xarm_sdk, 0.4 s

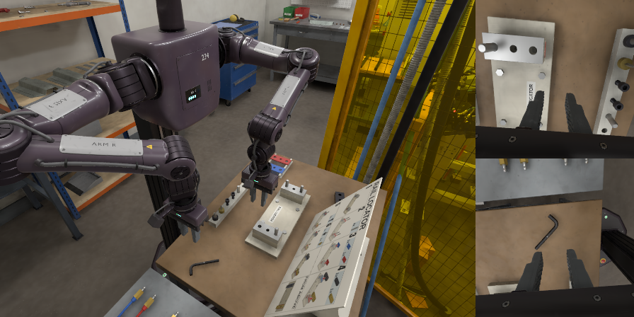R 301 -284 158, 0 1 -100, -100 -2 0, 32. L 378 -28 112, 1 0 -100, -100 -2 -1, 28. Base. Camera 658 -590 772, -43 67 -61, 84 54 0
right.set_servo_cartesian([300.8, -283.6, 158.2, -180.0, 0.6, -89.1])
right.set_gripper_position(247)
left.set_servo_cartesian([378.3, -28.5, 112.2, -179.7, -0.3, -89.1])
left.set_gripper_position(220)
base.move(0.0, 0.0, 0.0)

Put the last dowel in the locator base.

right.set_servo_cartesian([300.8, -284.4, 158.2, -180.0, 0.6, -89.2])
left.set_servo_cartesian([289.9, 20.8, 96.5, -180.0, -0.1, -89.1])
base.move(-0.1, -0.2, 0.0)
